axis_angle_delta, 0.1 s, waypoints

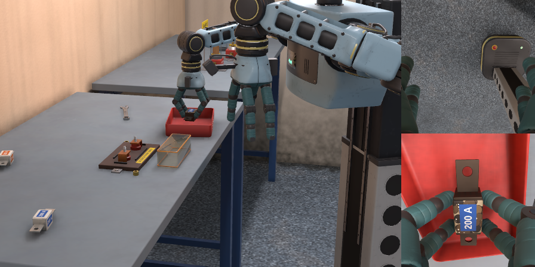R 291 -451 904, 0 0 -100, -89 45 0, 24, tips 19 -20 130, 19 20 130, -19 20 130, -19 -20 130. L 362 359 1106, 0 0 -100, 0 -100 0, 112, tips 19 66 131, 19 -66 131, -19 -66 131, -19 66 131. Base. Camera 741 1515 1466, -23 -93 -30, -97 24 0

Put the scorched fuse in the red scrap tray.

right position: 0.0 0.0 -1.9; rotation: -0.89 -0.41 0.22 0.3; gripper: 0.9; thumb: 0.0 1.4 -0.5; index: 0.0 -2.4 -1.0; middle: 0.0 -2.2 -0.9; ring: 0.0 2.3 -1.0
left position: 0.0 0.1 0.0; rotation: -0.27 -0.96 -0.03 0.1
base: 0.0 0.0 0.0
